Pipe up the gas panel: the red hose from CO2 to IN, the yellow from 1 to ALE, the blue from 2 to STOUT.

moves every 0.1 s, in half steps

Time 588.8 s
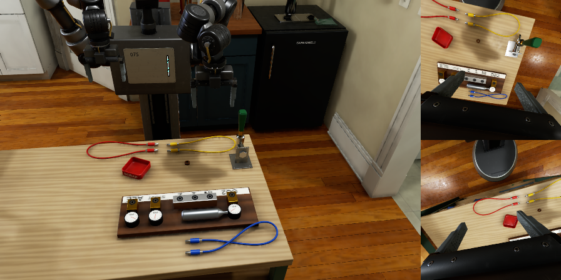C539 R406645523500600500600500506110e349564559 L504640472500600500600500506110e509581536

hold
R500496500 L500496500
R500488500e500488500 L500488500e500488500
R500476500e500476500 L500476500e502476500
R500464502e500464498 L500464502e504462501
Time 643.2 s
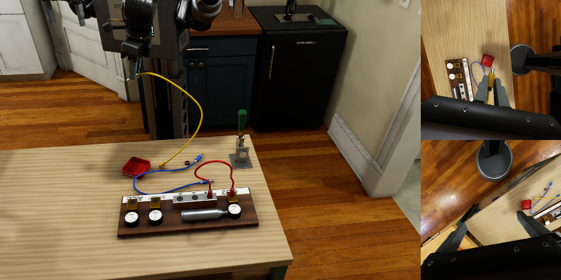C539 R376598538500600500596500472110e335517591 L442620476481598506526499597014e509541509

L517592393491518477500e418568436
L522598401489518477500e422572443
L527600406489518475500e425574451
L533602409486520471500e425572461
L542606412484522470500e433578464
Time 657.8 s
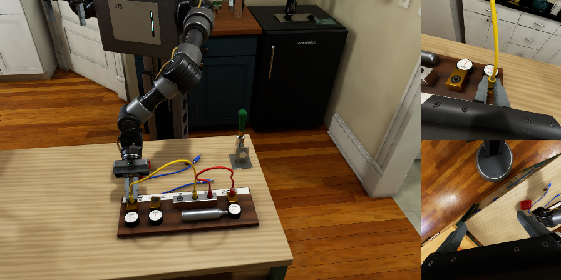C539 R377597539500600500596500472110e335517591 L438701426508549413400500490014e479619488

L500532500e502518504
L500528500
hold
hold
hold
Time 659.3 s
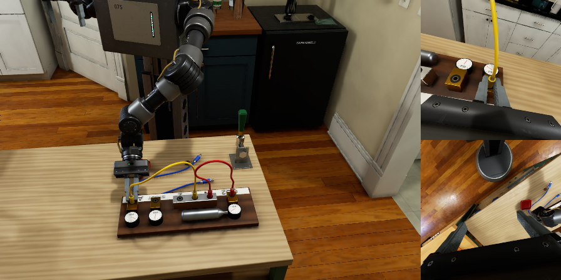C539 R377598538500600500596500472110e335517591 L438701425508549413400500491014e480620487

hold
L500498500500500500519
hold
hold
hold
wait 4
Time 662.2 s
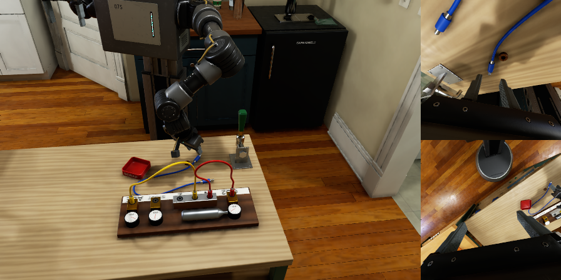C539 R377598538500600500596500472110e336516592 L489706493528588539419500559039e511606487

L509522505
hold
hold
hold
L500500500
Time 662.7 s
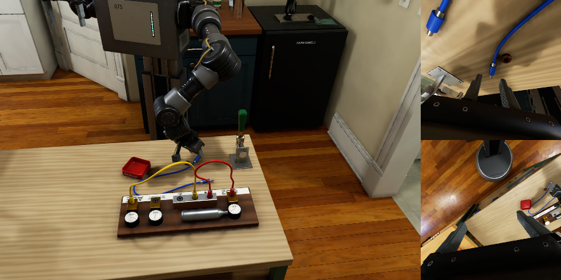C539 R377598538500600500596500472110e336516592 L490709493530587539420500560039e510608487

L500504500504496498487
L500510500507492493500
L498522502511490491500
L498534502513490492500
L498536500511492495500
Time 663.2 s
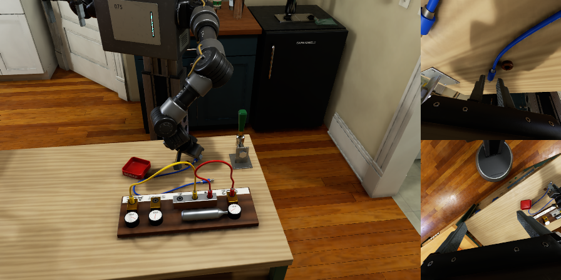C539 R377598538500600500596500472110e336516592 L490714494531582549416500555026e504613486

L500528500505496495500
L500516500
hold
hold
L500500502500500500475
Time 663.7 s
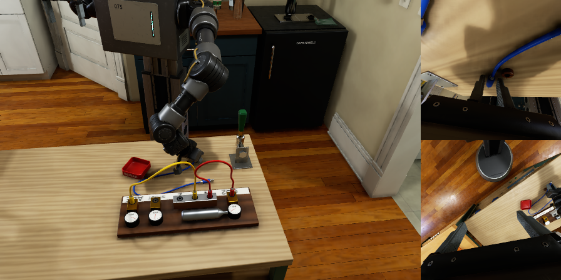C539 R377598538500600500596500472110e336516592 L490717494532580550416500554026e500617486

hold
hold
hold
hold
hold
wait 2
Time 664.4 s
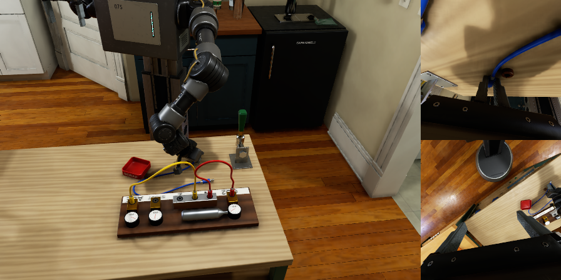C539 R377598538500600500596500472110e335516592 L490717494532580550416500554013e500617486

L500486496
L495468491496500502500e503462494
L485442478489498507500e520428496
L473422463478494515500e544410499
L461424448462490523500e575418507
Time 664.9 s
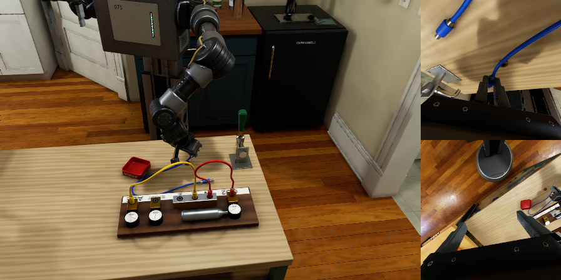C539 R377598538500600500596500472110e336517592 L486704488525588541414500552013e504605486

L456436439451486528500
L456456435445484531500
L457466433443484531500
L461474432441484529500
L469476431441484527500
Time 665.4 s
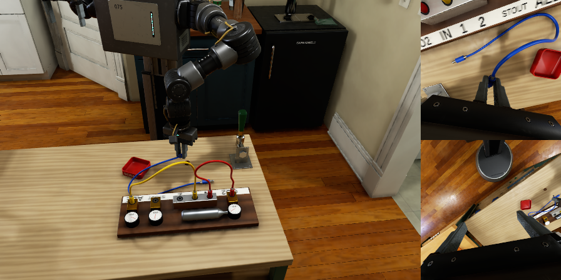C539 R377598538500600500596500472110e335516592 L475694471498600496408500540013e525595491

L481478430440484523500
L491478427438486522500
L501480423438486522500
L508482418436486520500
L516488413436486518500
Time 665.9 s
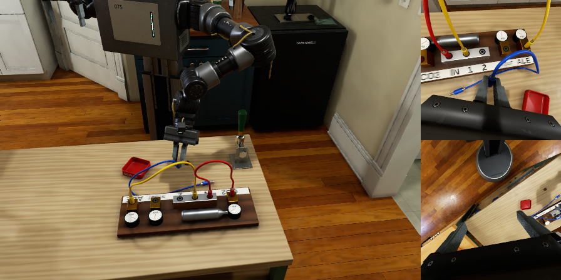C539 R377598538500600500596500472110e335516592 L474689452484582445404500527013e539600497

L517496409437484516500
L515512407443486513500
L511528408451488510500e506584513
L510530430465492506500e495574509
L503526455480496502500e488554503
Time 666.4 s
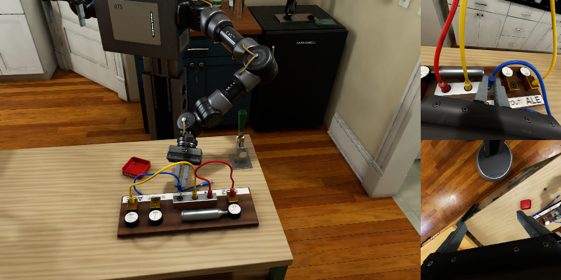C539 R377598538500600500596500472110e335516592 L477693431485553416401499517013e544617501

L500516480
hold
hold
hold
hold
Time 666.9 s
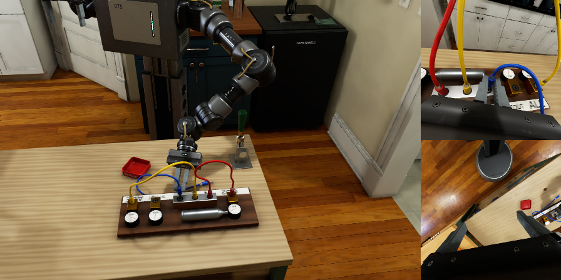C539 R377598538500600500596500472110e335516592 L477694430486551415401500517013e543621501

L500502500498500500500
hold
hold
hold
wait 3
L498504500498500500500
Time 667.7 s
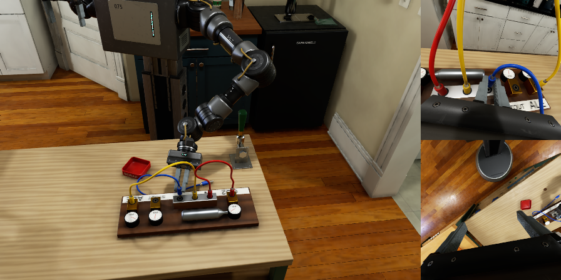C539 R377598538500600500596500472110e335516592 L477695429486550415401500517013e542621501

L498510502494500501500
L498516502
L500518502
L500520500
L500520500
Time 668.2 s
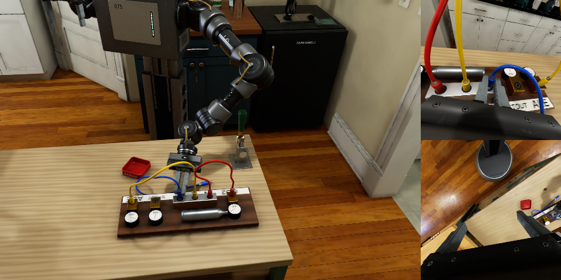C539 R377598538500600500596500472110e335516592 L477698430485548414401500517013e541624501

L500522500502500500500
L500528500504500500500
L500528500506500499500
L500530500
L500532500
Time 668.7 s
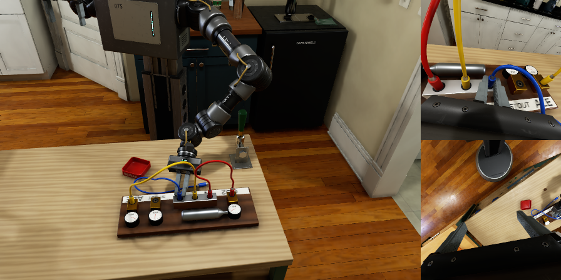C539 R377598539500600500596500472110e335516591 L477701430486548414401500516013e539626501

L500526500506502499500
hold
L500528500
hold
hold
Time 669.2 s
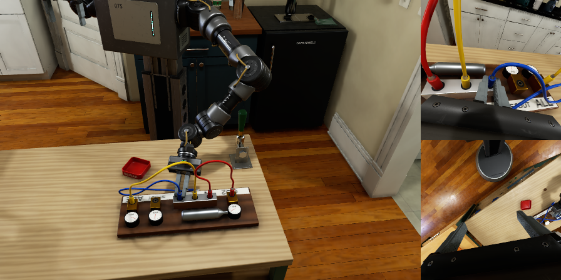C539 R377598539500600500596500472110e335516591 L477701430486548413401499516013e539627501

hold
hold
hold
L500518500504502498500
L500510500
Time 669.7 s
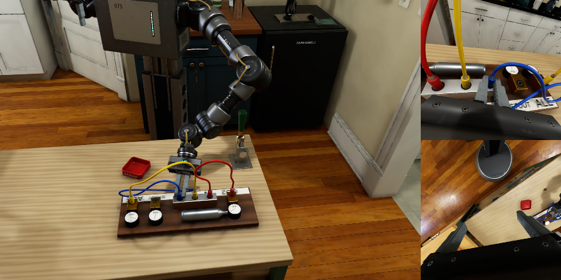C539 R377598539500600500596500472110e335516592 L477701430486548413401500516013e539627501

L500504500502502500500
L500498500
hold
hold
hold
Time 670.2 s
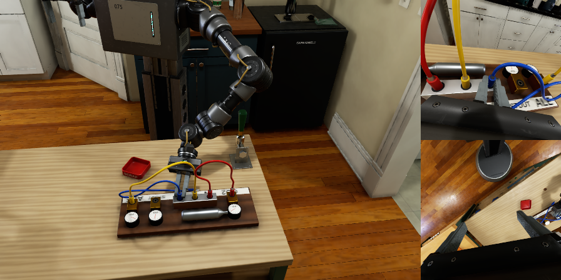C539 R377598538500600500596500472110e335516592 L477701430485548414401500517013e540626501

hold
hold
L500498500500500500519
hold
hold
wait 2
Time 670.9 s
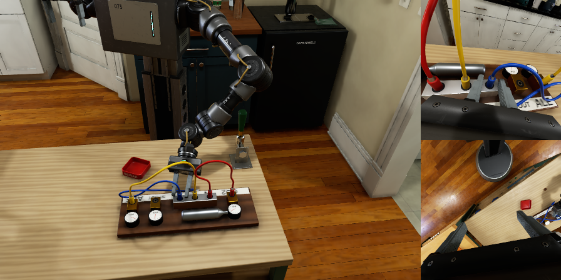C539 R377598538500600500596500472110e335516592 L477701430485548414401500517032e540626501

hold
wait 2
L502494518502500500500
L505486538508500499500
L510472563520500498500e538460513
L510458579530502494500e542434511
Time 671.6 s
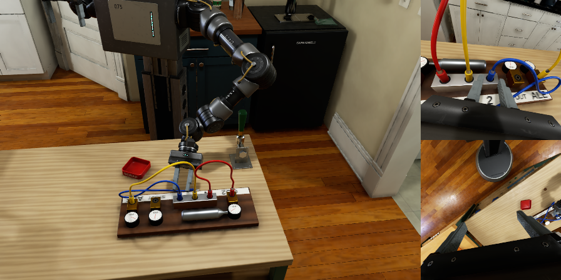C539 R377598538500600500596500472110e335516592 L478698437485554417401500517032e544622503

L511450569537512491500e535424510
L512452549543524489503e527420507
L513462527545534486500
L514470514544538482504
L511476509542542481500
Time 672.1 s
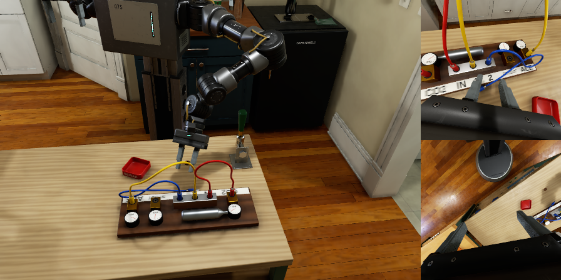C539 R377598538500600500596500472110e335516592 L480688448477580444408501538036e551605505

L511482507540546479500
L509492505538546477500
L508502503535546476500
L508516503533546472500
L508526503529546470500
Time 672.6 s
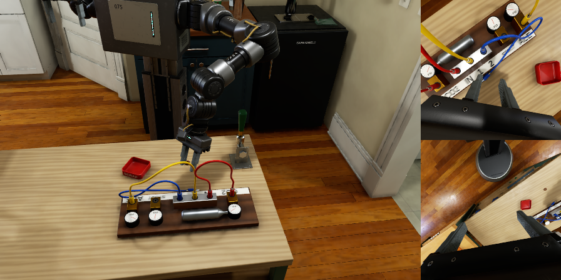C539 R377598538500600500596500472110e336516592 L483687449481596481430500572036e541596498

L508540503524544467500
L508552503522544465500
L508568503518540468500
L508580503515536472500
L508572503509526479500
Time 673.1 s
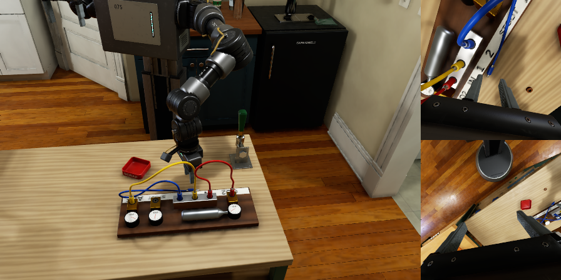C539 R377598538500600500596500472110e336516592 L485702450505600502461500592036e517600488

L506552501504514487500
L502526500
hold
L500500500
hold
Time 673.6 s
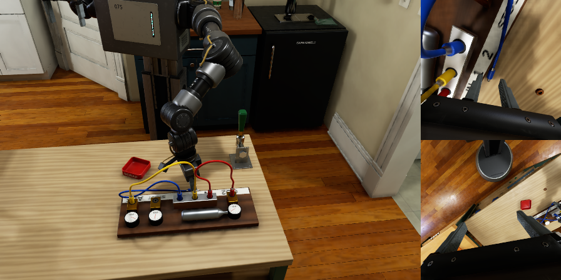C539 R377598538500600500596500472110e336516592 L486709450511599504467500594036e511605487

hold
L486498498497502508505e510492503
L471498497492502519509
L459500497490502529500
L451502496488502536506
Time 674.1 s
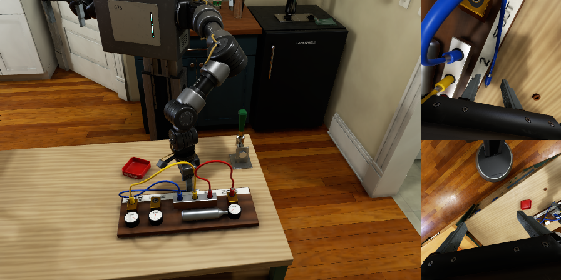C539 R377598538500600500596500472110e336517592 L481709449499600499468500595045e516604488

L447508496489502538500
L447510494488500536500
L457514495490500530500
L469514496493500521500
L481510506
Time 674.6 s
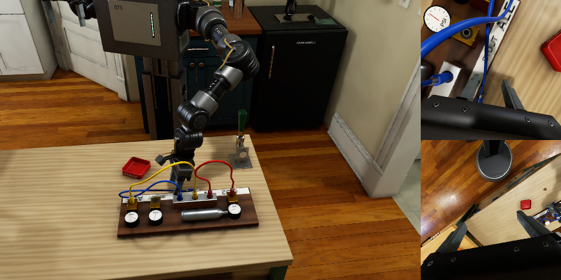C539 R377598538500600500596500472110e336517592 L469711448473596491469500595049e526610491

L488504518499500504492
L490502531502502498500
L491502539503502492490
L494504537504506485500
L502508532505510479500
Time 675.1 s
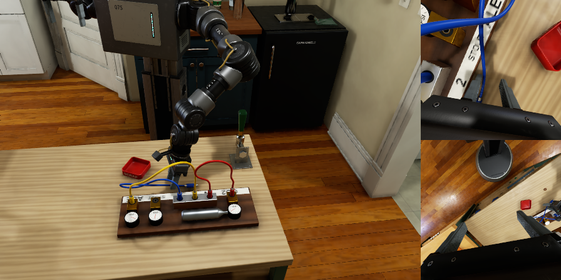C539 R377598538500600500596500472110e336517592 L467712456476597492470500595039e525610491

L515510522509512473500
L524510515508512469500
L529508508508512467500
L529508507508512467500
L525506505505510473500
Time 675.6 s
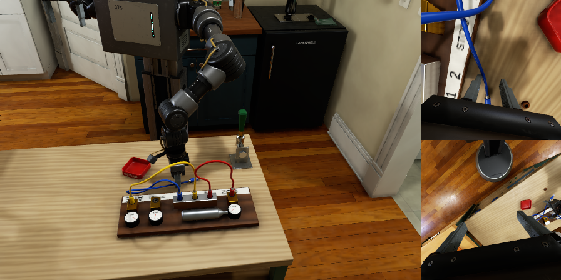C539 R377598538500600500596500472110e336517592 L473715459502600500481500598039e512608487

L519504504504508481500
L510500501
hold
hold
L500500500
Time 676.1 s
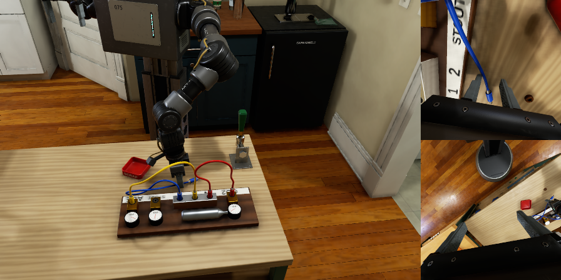C539 R377598538500600500596500472110e336517592 L475715460510600502484500599039e508608486

hold
hold
L508502501500492496489
L519502504501484490500
L527504507503476488500
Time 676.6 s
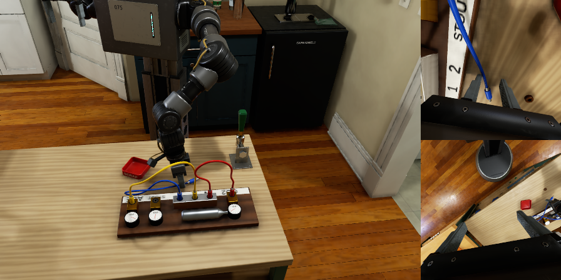C539 R377598538500600500596500472110e336517592 L477715460513599502479500598037e507608486

L531506508504472487500
L535506510506470485500
L536504512506472485500
L529504508504476487500
L519502506503484492500
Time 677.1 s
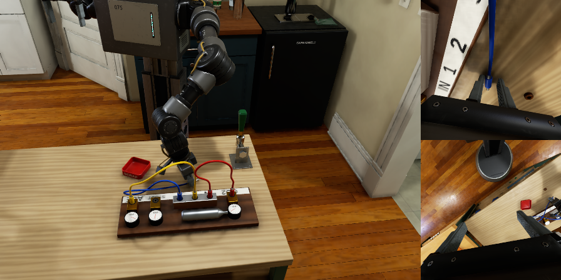C539 R377598538500600500596500472110e336517592 L485717462523597511456500590028e505611486

L509502505501492496500
L502500502
hold
hold
L500500500
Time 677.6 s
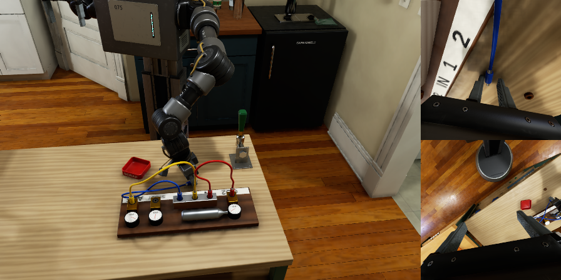C539 R377598538500600500596500472110e336517592 L486717463524596512453500588028e504612486

L498500498500498502500
L493502495499494504500
L489502491497492504500
L487502490497494504500
L489502491497496504500
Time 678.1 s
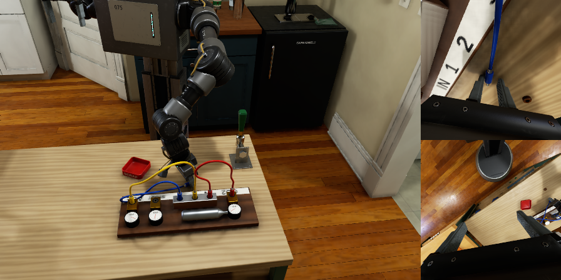C539 R377598538500600500596500472110e336517592 L484717461521597512449500586028e505612486

hold
L500500500500498502500
hold
L500500500
L500500498500498500518
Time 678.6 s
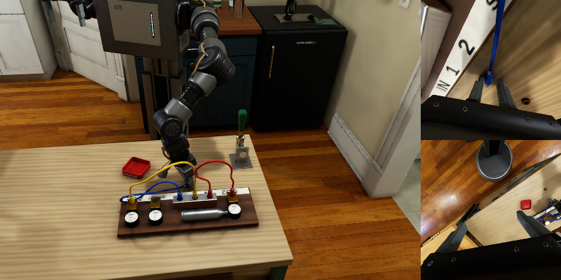C539 R377598538500600500596500472110e336517592 L484718460519598512448500585028e505612486

L501498496497490504500
L505498493495484507500
L505498493497486506500
L502500498498494502500
hold
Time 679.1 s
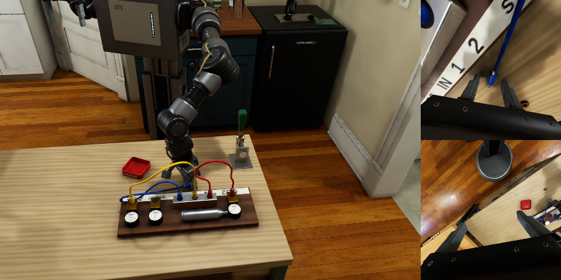C539 R377598538500600500596500472110e336517592 L484717459514598511441500581046e509612487

hold
hold
hold
hold
L491500493500502500484
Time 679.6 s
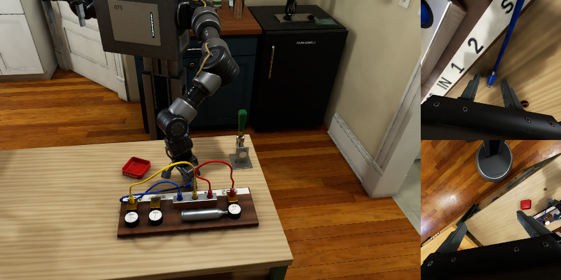C539 R377598538500600500596500472110e336517592 L484717459515598510441500581046e509612487

L482500488500502500460
L485500490500502500460
L494500497500500500465
hold
hold
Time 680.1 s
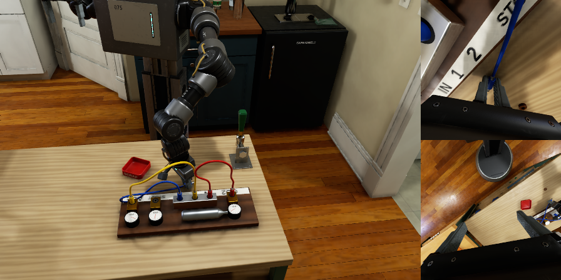C539 R377598538500600500596500472110e336517592 L482717458515598510441500581014e505613486

hold
hold
hold
L498484500
L494466499499498504500e510470497
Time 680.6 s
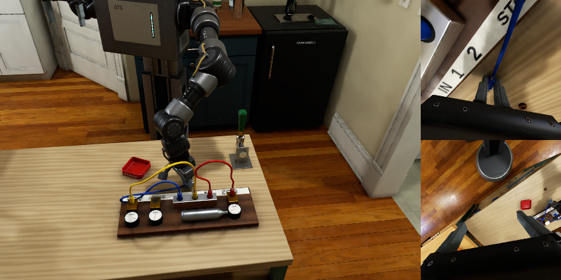C539 R377598538500600500596500472110e336517592 L482717458515598510441500581014e506612486

L484436498491490511500
L472418499484482520500
L458420501475472529500
L450438500468466534500
L447456498462462535500
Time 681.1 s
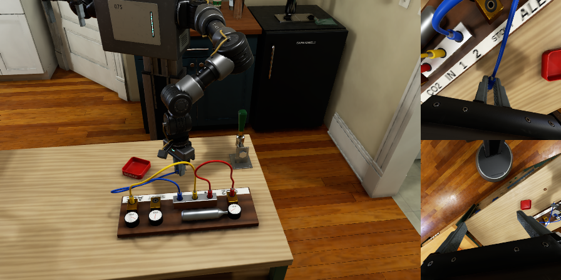C539 R377598538500600500596500472110e335516592 L474700457496600494428501569014e522602490

L447466496458460535500
L451472492456460534500
L456476485455462528500
L463476476453462524500
L468476470450462520500
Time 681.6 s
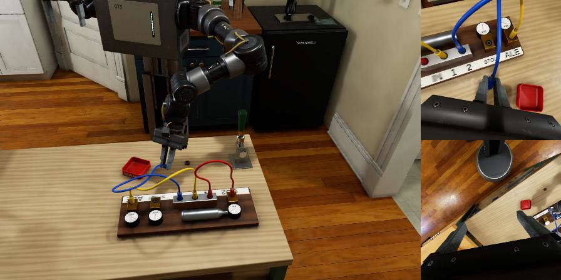C539 R377598538500600500596500472110e335516592 L462692454480586453408500540014e533606494

L475478459448460517500e472534487
L480480450447460515500e456536483
L485486441447462509500e439544481
L488494433446462505500e427550481
L490510423450464502500e411538479
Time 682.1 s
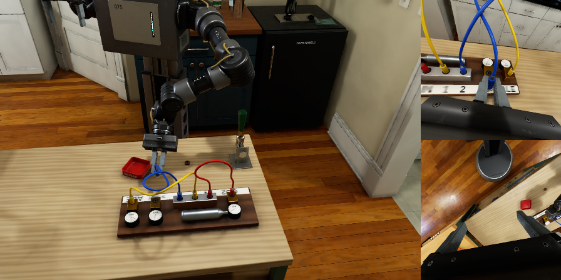C539 R377598538500600500596500472110e336516592 L457688441494554416400500507014e521616490

L496524420458470499500
L500526436471482497500
L503522455484490498500
L503512477
hold
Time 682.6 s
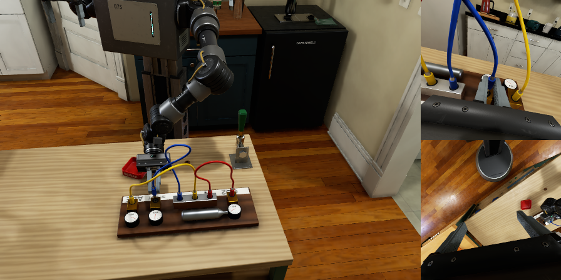C539 R377598538500600500596500472110e335516592 L457693427508534406400499491014e505620487

hold
hold
hold
hold
hold
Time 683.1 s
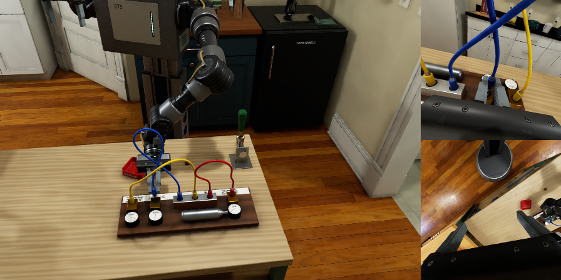C539 R377598538500600500596500472110e335516592 L457694427508534406400500491014e504620487

hold
hold
hold
hold
hold
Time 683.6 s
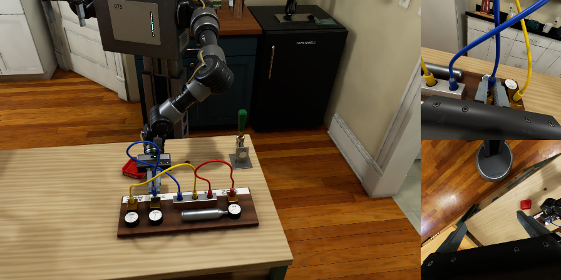C539 R377598538500600500596500472110e335516592 L457694427508534406400500491014e504620487

hold
hold
hold
hold
L500506500
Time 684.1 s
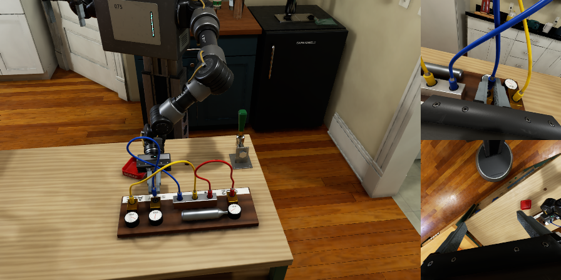C539 R377598538500600500596500472110e335516592 L457694427508534406400500491014e504620487

L500514500498500498500
L500518500
L500518500
L502518500
L500520502
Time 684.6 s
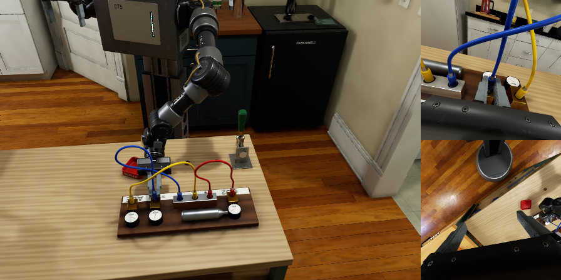C539 R377598538500600500596500472110e335516592 L457697427509533406400500491014e501621487

L500524502502500500500
L500528500504500500500
L500528500506500501500
L500530500
L500532500
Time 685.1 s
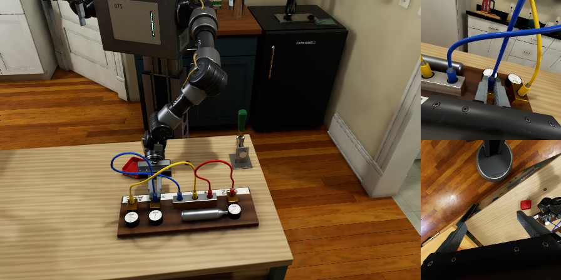C539 R377598539500600500596500472110e335516591 L457701427509533406400500490014e499623488

L500526502
hold
L500528502508502499500
hold
hold
